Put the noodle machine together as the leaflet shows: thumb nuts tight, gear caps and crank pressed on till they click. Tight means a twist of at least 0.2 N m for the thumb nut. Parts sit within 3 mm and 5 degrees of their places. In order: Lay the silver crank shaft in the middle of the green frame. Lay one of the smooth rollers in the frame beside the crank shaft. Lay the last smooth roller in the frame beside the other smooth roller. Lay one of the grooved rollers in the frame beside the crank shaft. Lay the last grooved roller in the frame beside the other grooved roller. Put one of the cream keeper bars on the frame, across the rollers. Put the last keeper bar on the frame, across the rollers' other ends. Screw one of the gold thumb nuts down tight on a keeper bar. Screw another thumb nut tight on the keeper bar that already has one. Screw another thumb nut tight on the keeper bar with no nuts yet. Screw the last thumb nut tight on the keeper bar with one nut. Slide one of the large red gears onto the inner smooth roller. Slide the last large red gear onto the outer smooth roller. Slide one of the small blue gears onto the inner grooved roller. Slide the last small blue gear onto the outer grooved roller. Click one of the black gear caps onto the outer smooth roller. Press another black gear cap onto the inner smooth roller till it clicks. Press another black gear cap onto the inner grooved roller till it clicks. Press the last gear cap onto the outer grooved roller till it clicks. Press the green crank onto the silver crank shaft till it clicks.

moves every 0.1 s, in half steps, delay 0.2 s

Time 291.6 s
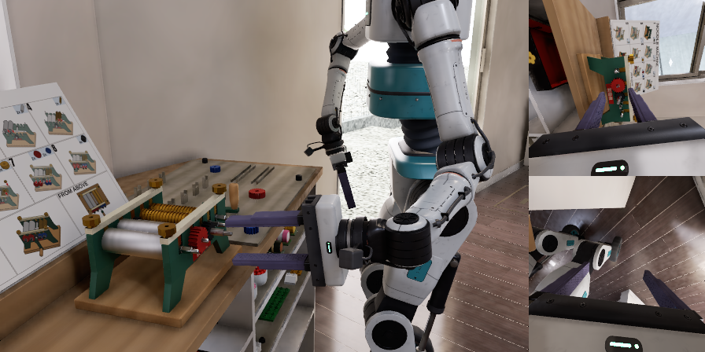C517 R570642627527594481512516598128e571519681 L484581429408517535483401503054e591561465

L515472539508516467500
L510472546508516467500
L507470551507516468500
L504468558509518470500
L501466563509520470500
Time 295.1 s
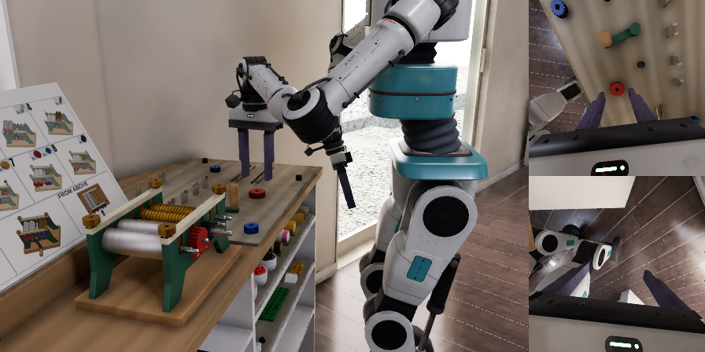C517 R570642627527594481512516598128e571519681 L493594546500600500413500549054e519541478

L502536501
L500524500
L500512500502500501500
L500504500
hold
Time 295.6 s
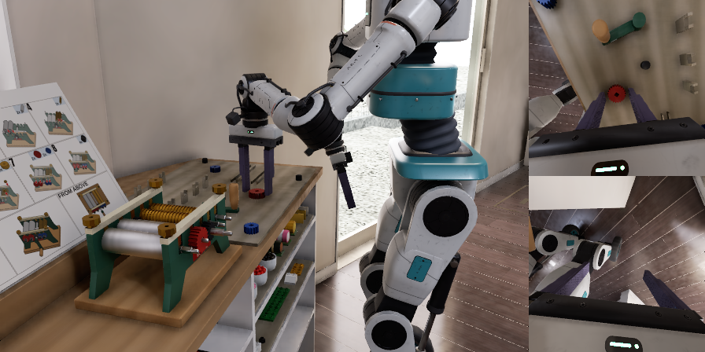C517 R570642627527594481512516598128e571519681 L493604547500600500413500549054e522544478

L500500500500500500460
L500500500500500500460
L500500500500500500460
hold
L500500500500500500461
hold
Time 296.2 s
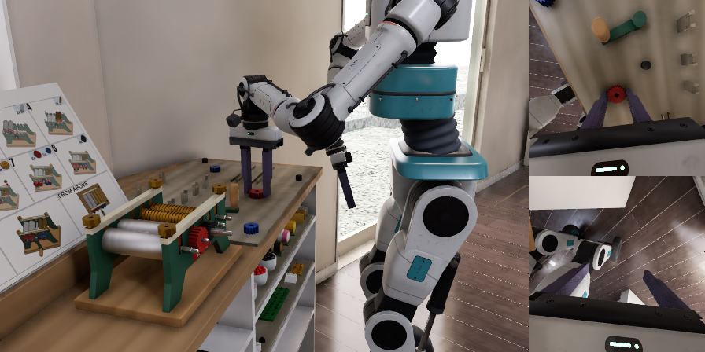C517 R570642627527594481512516598128e571519681 L493604547500600501413500549039e522544477

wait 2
L500472500
L498444499502498501500
L487420491510490507500e489478473
L477406480519484511500
L471406468528486509500
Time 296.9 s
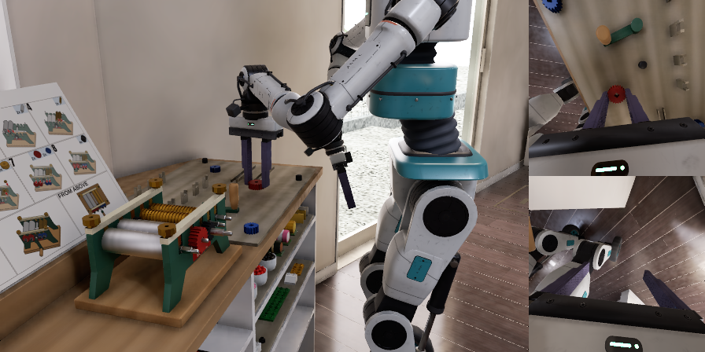C517 R570642627527594481512517598128e571519681 L493596546499600502412498548038e521543477

L467418456533488505500
L464428449535490505500
L466434443537492503500
L467438439535492502500
L468442433535490502500
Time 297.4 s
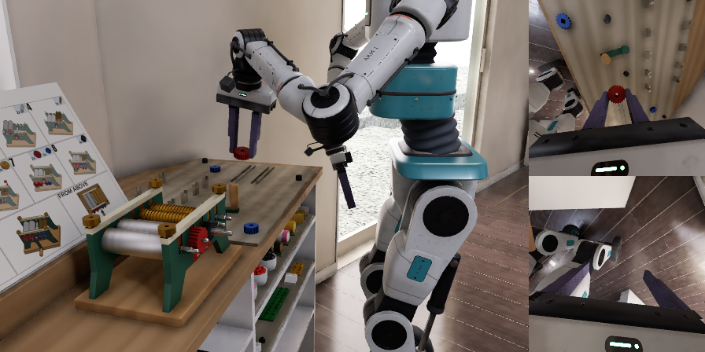C517 R570642627527594481512517598128e571519681 L483571534490593534408478532038e528536452

L471448425536490500500
L473450419536488500500
L476454414533486501500
L480458409532484500500
L486464403529482500500
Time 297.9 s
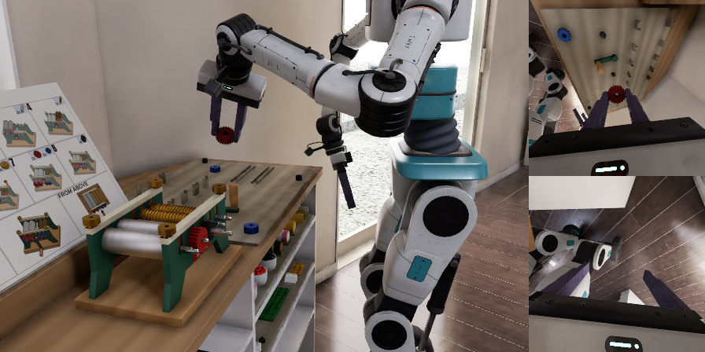C517 R570642627527594481512517598128e571519681 L476557515485579560406470515038e543529436

L491472400526480501500
L496480398522478503500
L500486396519476503500
L506496395515474506500
L511504394514472507500
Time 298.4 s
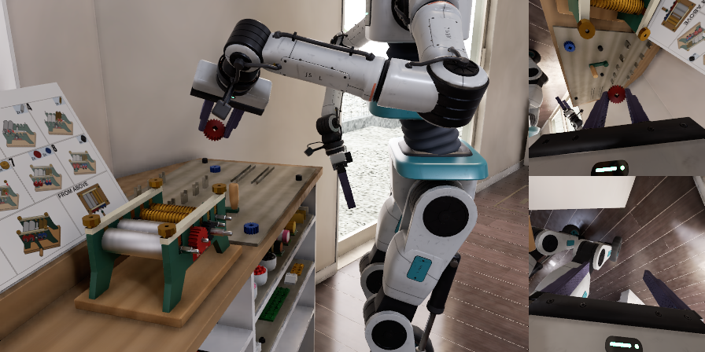C517 R570642627527594481512517598128e571519681 L473549487470561574406468489038e563524425

L516514395510470510500
L518520394505470513500
L522528399502470516500
L523534405502470518500
L523540409500470522500
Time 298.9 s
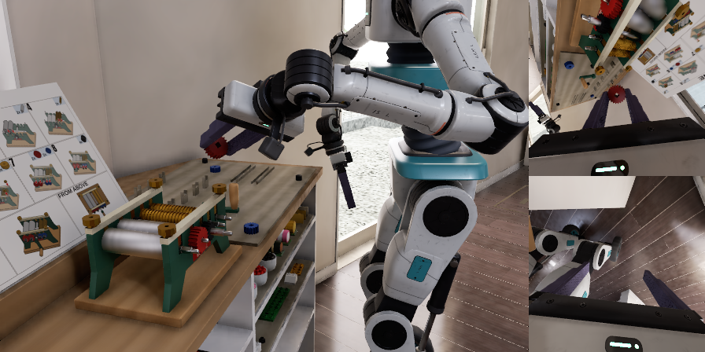C517 R570642627527594481512517598128e571519681 L476551457445548568417460460038e582536431

L523542416497472522500
L520546424496474524500
L515548431495474528500
L509552436497476529500
L503556442499480531500
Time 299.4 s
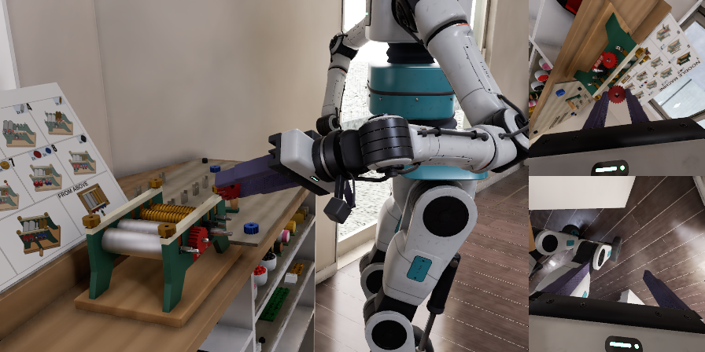C517 R570642627527594481512516598128e571519681 L482562434419534549441444442038e595547445

L493560449499484533500
L484562460500488532500
L478550475502492526500
L477534487503496517500
L486520493502498508500
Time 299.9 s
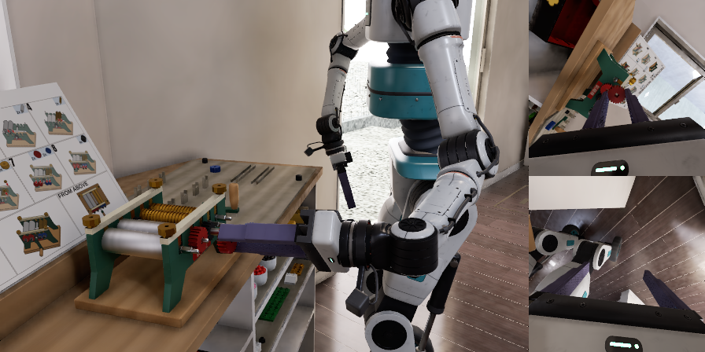C517 R570642627527594481512516598128e571519681 L481578420407506535471431434038e587558457

L492508497
hold
L500500500500500500500
hold
hold
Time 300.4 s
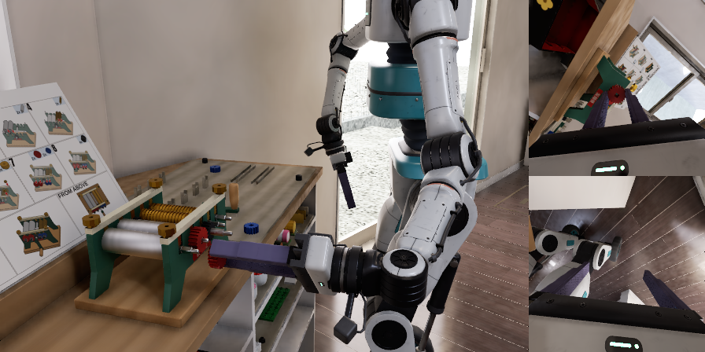C517 R570642627527594481512516598128e571519681 L478582418406501534476430433038e579559457

hold
L489500502502498501500
L481500504
L476500508
L474498509
L477498509
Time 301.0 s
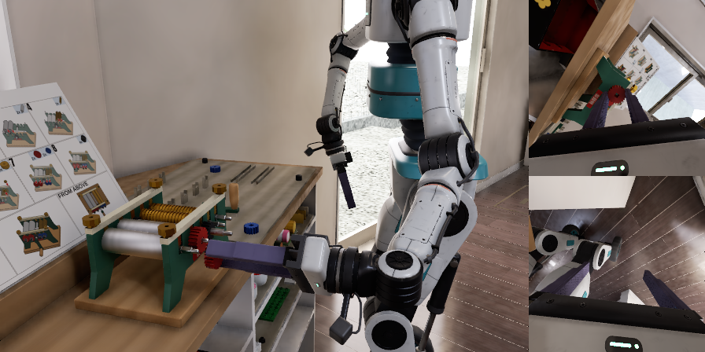C517 R570642627527594481512516598128e571519681 L475582419406500533477430432038e576559457

L481500507
L484500506
L485500504
L488498504
L491500503493500503500
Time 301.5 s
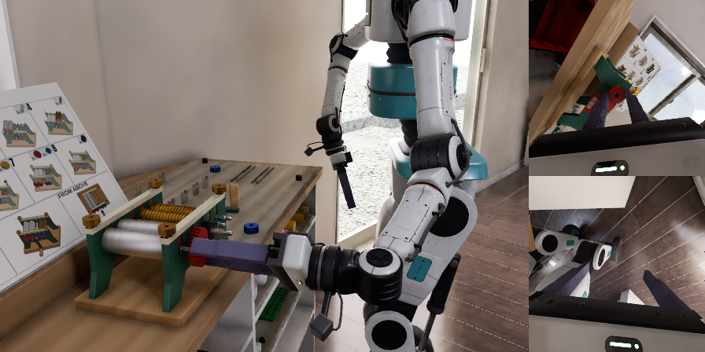C517 R570642627527594481512516598128e571519681 L470582421406500533477430432038e574559458

L493500503458500515500
L493500503420500528500
L493502503404498532500
L493502503401498532500
L493502503400500534500
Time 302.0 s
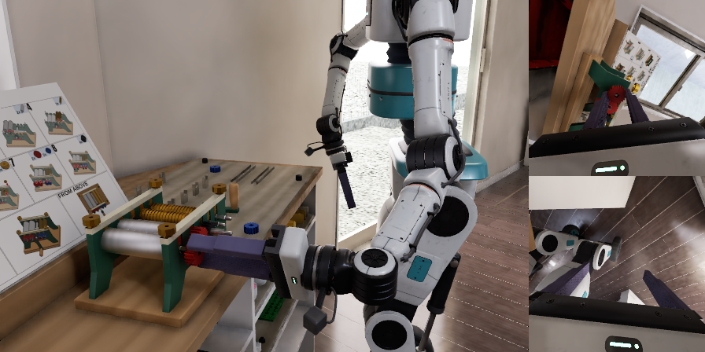C517 R570642627527594481512516598128e571519681 L469582421406499533486411457038e572559458

L493502503402500535500
L492502502402498535500
L497500501415498529500
L501500498485500504500
L501498498559500480500
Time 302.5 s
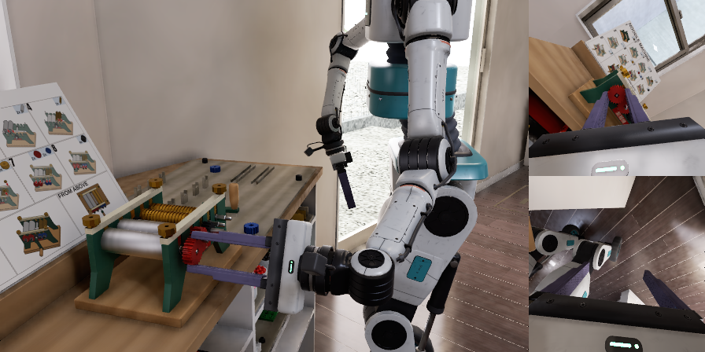C517 R570642627527594481512516598128e571519681 L468582422406499533518414547038e569560461

L500498500592500468500
L500498500591500470500e513496492
L497498501556500482500
L494500501521500495500
hold
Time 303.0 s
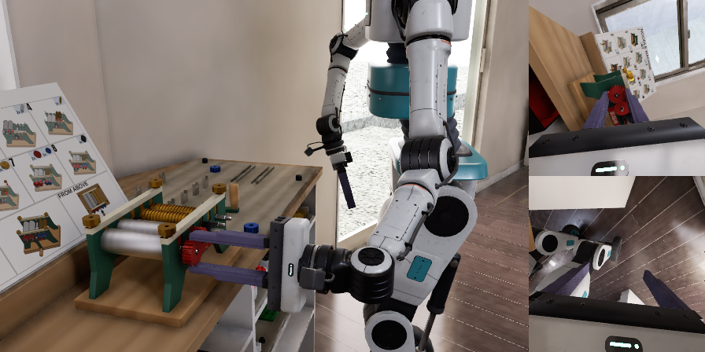C517 R570642627527594481512516598128e571519681 L468582422406500533503400508038e571560460

L498500499500500500500
hold
hold
L494500501
L491500503
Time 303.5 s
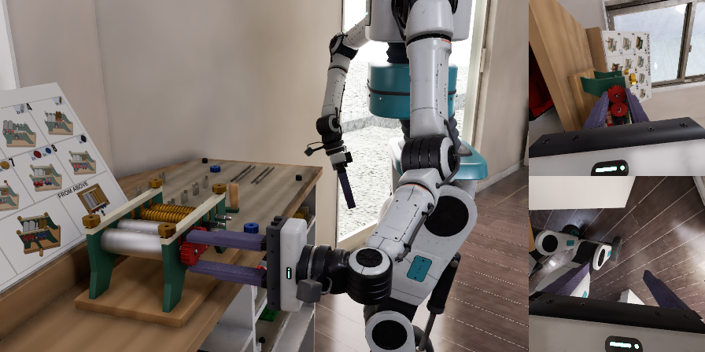C517 R570642627527594481512516598128e571519681 L467582422406499533500400500038e570560459

L491500503
L493500503
hold
L499500502500500500510
L500500500500500500507
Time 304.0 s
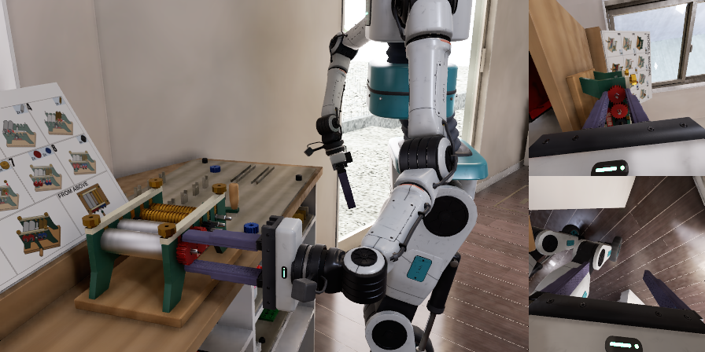C517 R570642627527594481512516598128e571519681 L466582423406499533500400500038e569560459

hold
hold
L500500500
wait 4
L524500492
L550500483499500497497
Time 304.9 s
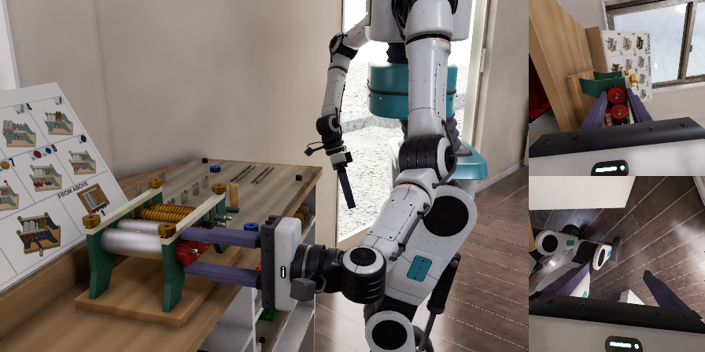C517 R570642627527594481512516598128e571519681 L465582423406499533501400500045e569560460

L566502484497500486500
L571500492496500473500
L562496505496500466500
L549494516496502466500
L540492530499502466500
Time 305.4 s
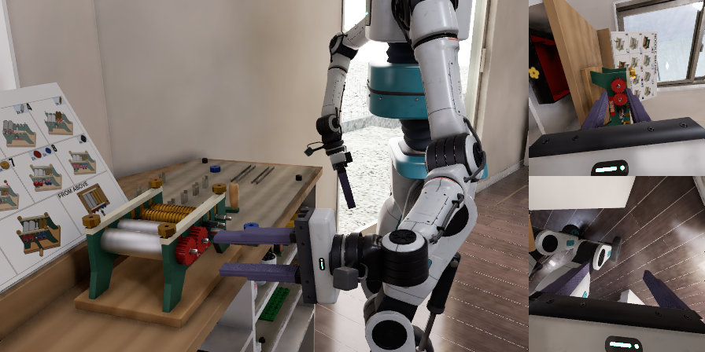C517 R570642627527594481512516598128e571519681 L480582420406514533486401502042e582560459

L536490536497502464500
L530490542497502464500
L527488545497502464500
L524488550497502464500
L521488555499502463500
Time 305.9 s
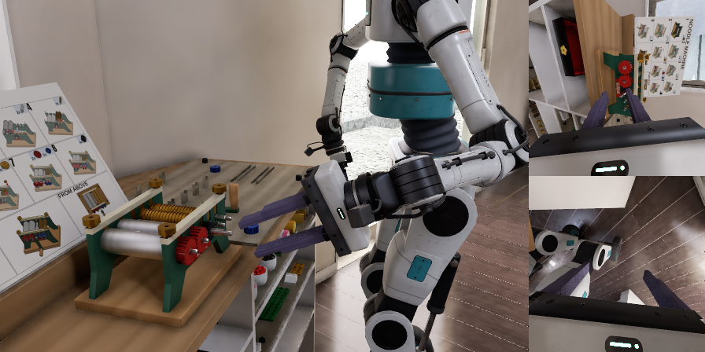C517 R570642627527594481512516598128e571519681 L491579430419549532450414506042e603553457

L518488558497502464500
L516490562496502463500
L514492565496502463500
L511494570493502464500
L506498574490502464500
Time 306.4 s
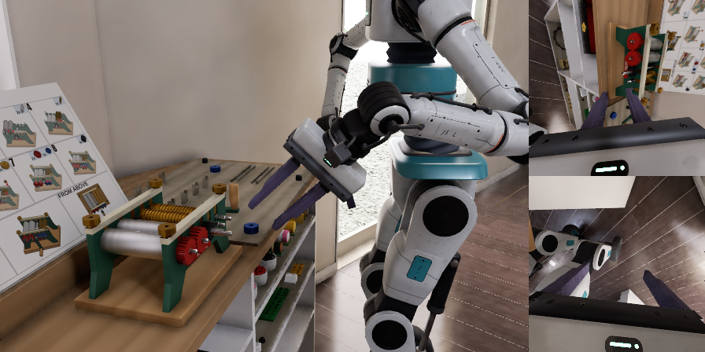C517 R570642627527594481512516598128e571519681 L496577445439573530425434509042e607545449

L502500576489502466500
L497506580489500466500
L494512580486500467500
L490520573485500473500
L486524563486498478500
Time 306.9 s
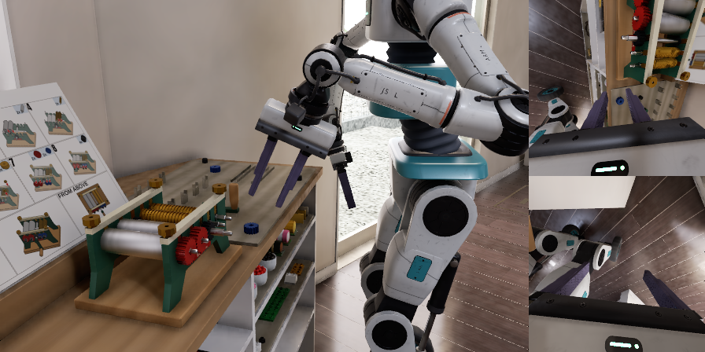C517 R570642627527594481512516598128e571519681 L497577466467592522408464515042e592537435

L485528558487498479500
L481534553487496479500e398524530
L477540552489496478500e405552559
L479540553489498481500e418544560
L481534543491500484500e435520543
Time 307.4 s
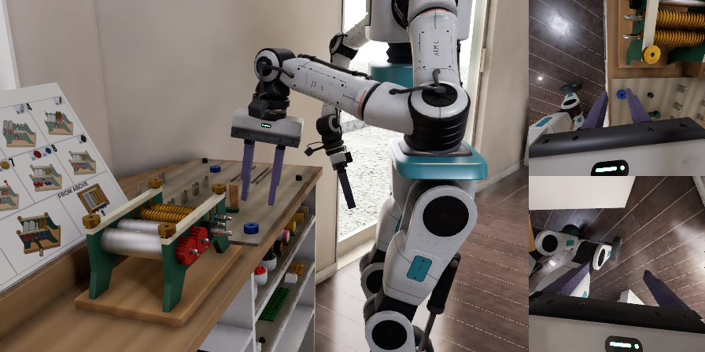C517 R570642627527594481512516598128e571519681 L493585482488599506402487517042e562534432

L486526527495500489500e454504525
L493514514499500494500e476494508
L498506506501500498500e490492500
hold
hold
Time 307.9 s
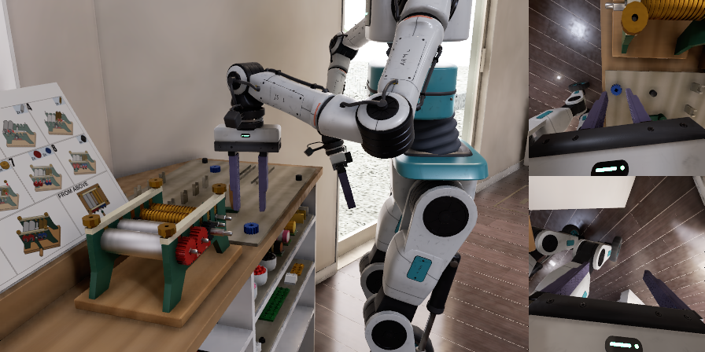C517 R570642627527594481512516598128e571519681 L489592490500600500401500516042e545539442

L501512503
L502528504
L502538504
L503542502
L502536501
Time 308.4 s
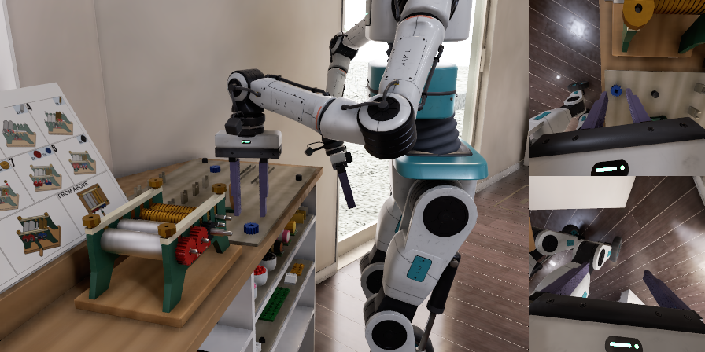C517 R570642627527594481512516598128e571519681 L490597491500600500401500516042e546540442

L500524500
L500512500
L500504500
hold
L500500500500500500460
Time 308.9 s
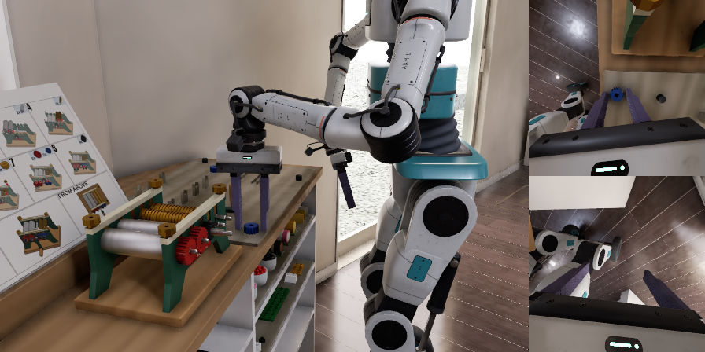C517 R570642627527594481512516598128e571519681 L490604491500600500401500516042e548542443

L500500500500500500460
L500500500500500500460
hold
hold
L500500500500500500472
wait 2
L500476500
L500450500502498501500
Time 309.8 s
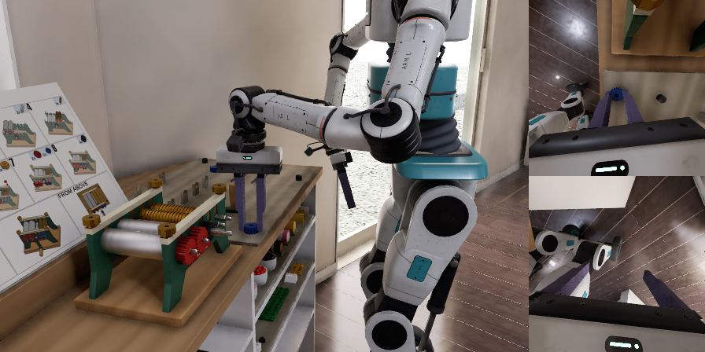C517 R570642627527594481512516598128e571519681 L490604491500600500401500516027e548542443

L499440497509494508500
L501446491518488517500
L506456485523486520500
L508464481525488520500
L509472480528490519500
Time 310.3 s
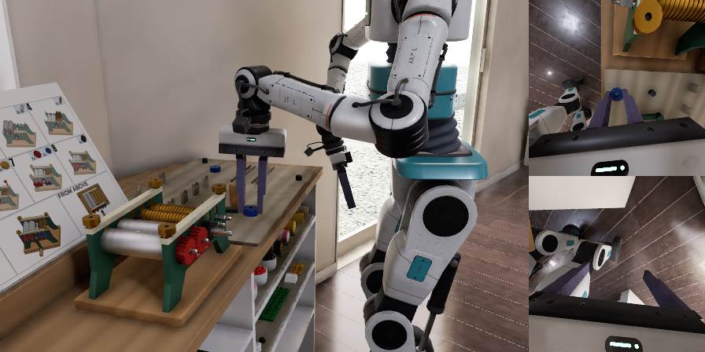C517 R570642627527594481512517598128e571519681 L490591490490599509401489510027e555535434

L510476478527490521500e597470467
L510480475526488522500e610506497
L511484469524486521500e615526520
L510488463521486522500
L510490463520486523500
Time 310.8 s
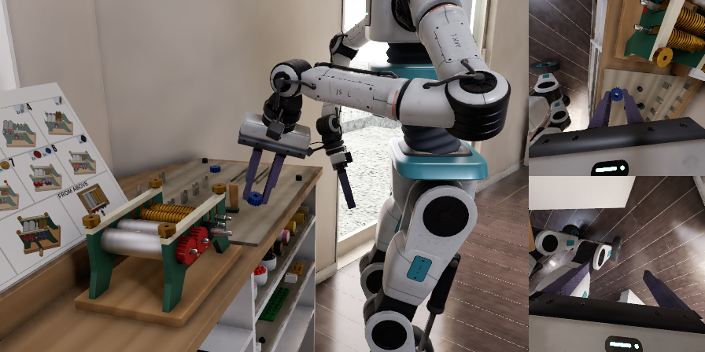C517 R570642627527594481512517598128e571519681 L492584484471591530404471496027e577530428

L509492462520484523500
L507492461518484524500
L507494461516484526500
L507496461516482526500
L502496461515482527500
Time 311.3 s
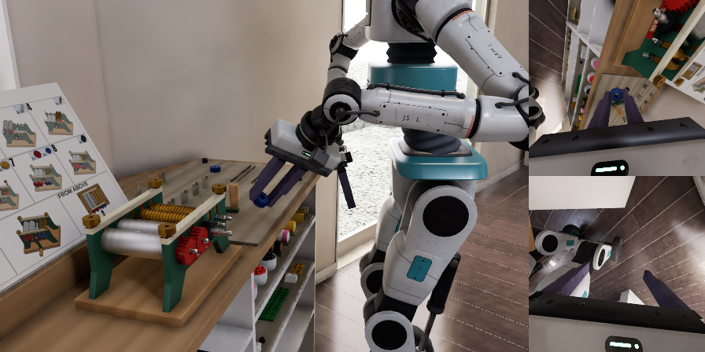C517 R570642627527594481512516598128e571519681 L495581474448574541415454475027e605537439

L501498460515484527500
L501500460514486529500
L498498460511486529500
L494500459511486529500
L492502458511486529500
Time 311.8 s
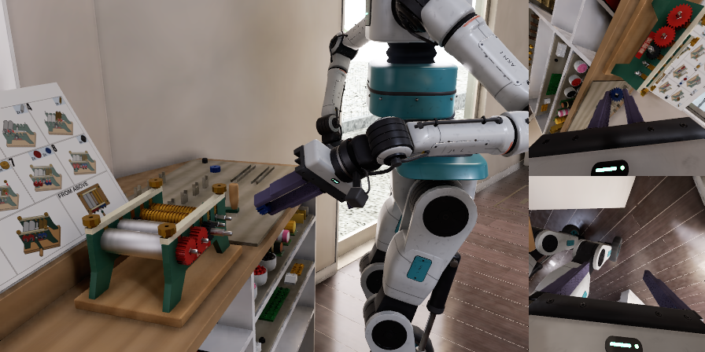C517 R570642627527594481512516598128e571519681 L496580462422548541437438453027e620545460

L488504458510488531500
L483502457512490532500
L476504457513492531500
L472506459513494528500
L475506469511496522500
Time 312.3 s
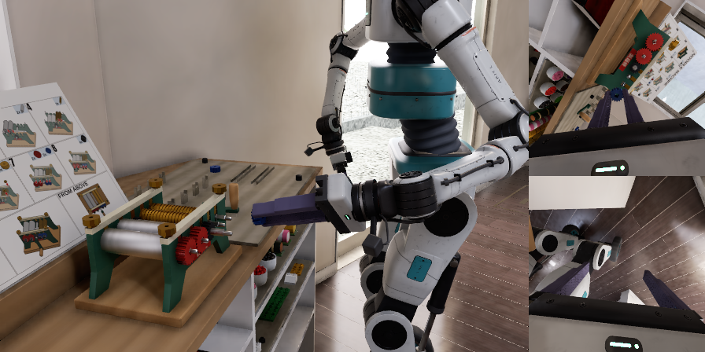C517 R570642627527594481512516598128e571519681 L493581451409521536461430441027e614554471

L480504479509498516500
L486502488504498508500
L493500493
hold
L500500500500500500500
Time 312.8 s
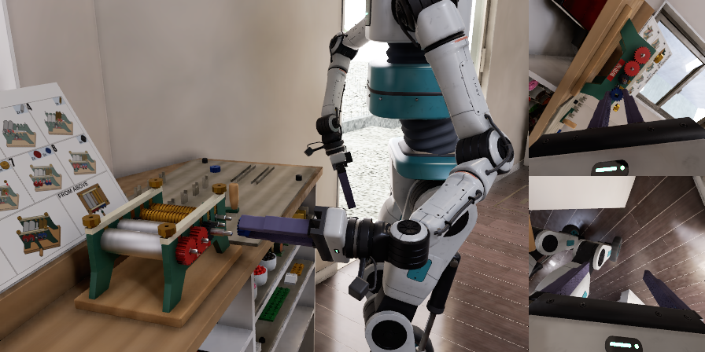C517 R570642627527594481512516598128e571519681 L487582444406500533476430433027e601561473

hold
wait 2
L491500503
L483500508
L476500510
L474500509502500501500
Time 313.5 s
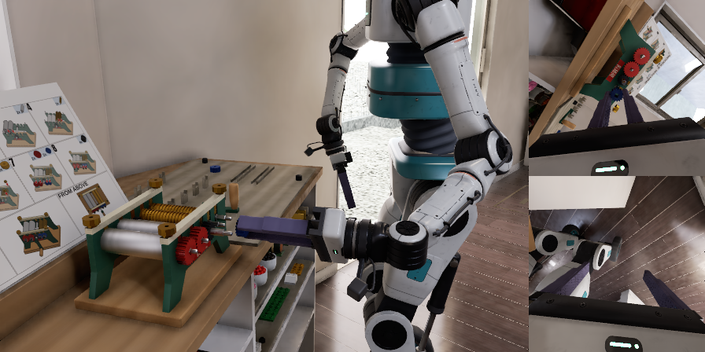C517 R570642627527594481512516598128e571519681 L486582444406500533476430433027e600561473

L477500509
L481500507
L484498506
L485500504
L488500504
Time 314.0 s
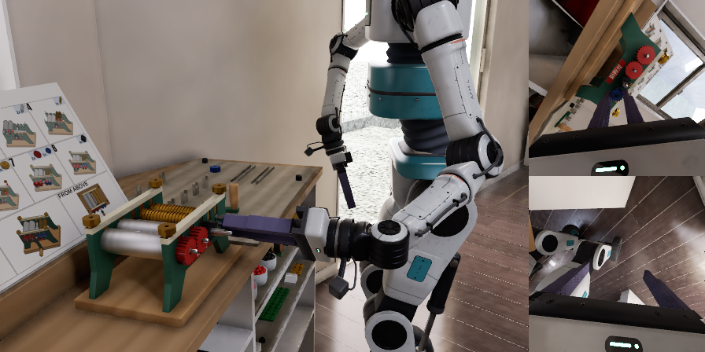C517 R570642627527594481512516598128e571519681 L479582446406500533476430432027e596562473

L491500503493500503500
L495500504457500514500
L495500504420500528500
L495500504405500533500
L496500502402500535500
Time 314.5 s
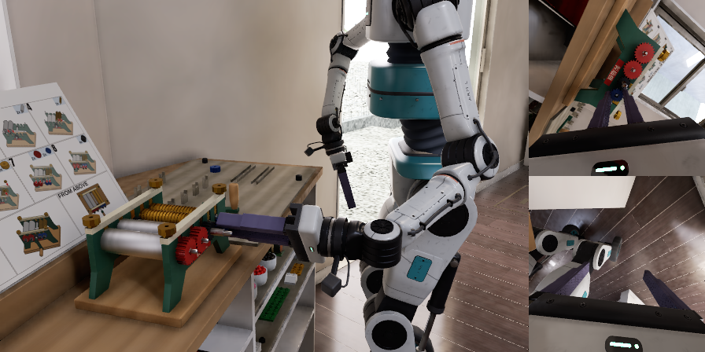C517 R570642627527594481512516598128e571519681 L478582447406500533480421443027e595563474

L496500502400500534500
L497500501402498535500e489504512
L500500500402500535500
L500500500416500528500
L500500500485500504500
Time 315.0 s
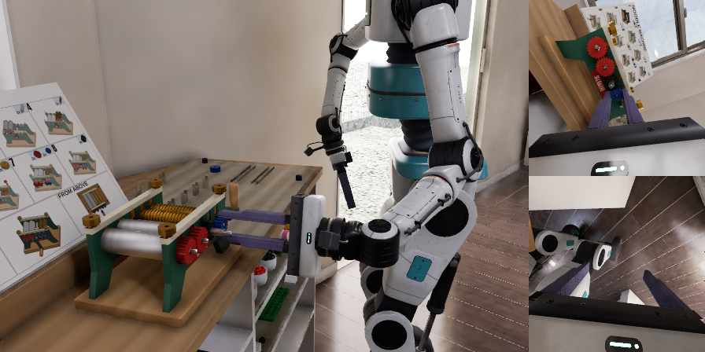C517 R570642627527594481512516598128e571519681 L477582447406499533511405530027e590565478

L502498501559500480500
L502498501592500468500
L500498500591500470500
L497498501556502482500
L496500502521500495500
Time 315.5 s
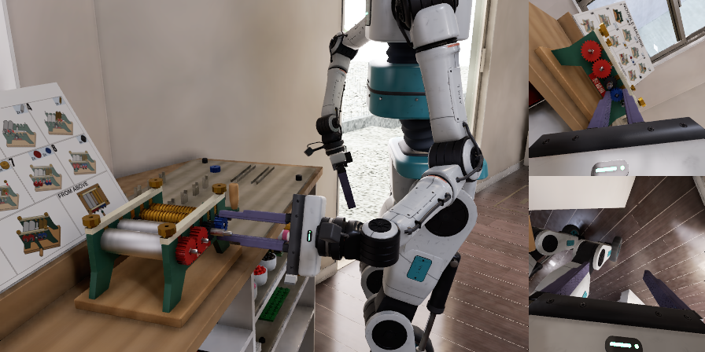C517 R570642627527594481512516598128e571519681 L477582447406500533506402517027e591565478

L496500502
hold
hold
hold
L495500504
L491500503
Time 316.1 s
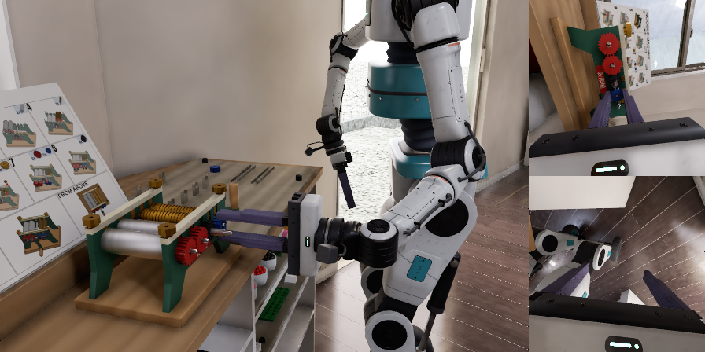C517 R570642627527594481512516598128e571519681 L476582447406499533501400500027e591565477

L491500503
L493500503
L496500502
L497500501500500500510
L499500502500500500508
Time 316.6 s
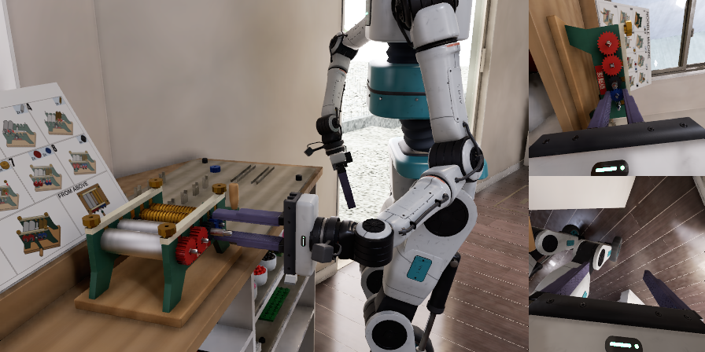C517 R570642627527594481512516598128e571519681 L475582448406499533501400500027e590565477

hold
hold
hold
hold
hold
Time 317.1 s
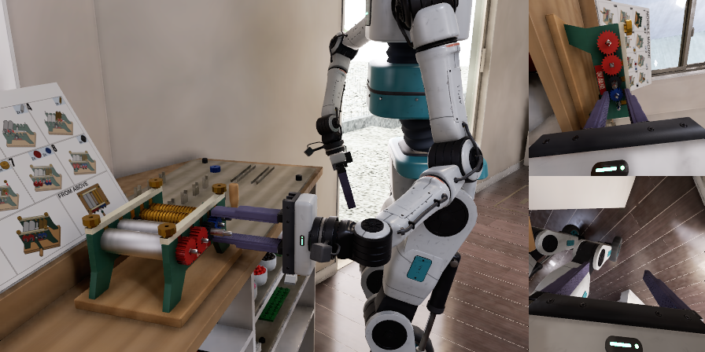C517 R570642627527594481512516598128e571519681 L474582448406499533501400500035e590565478

hold
L524500490
L550500483499500497508
L562502484497502486500
L561504488496504473500
L552504501498504467500
L542500514499506466500
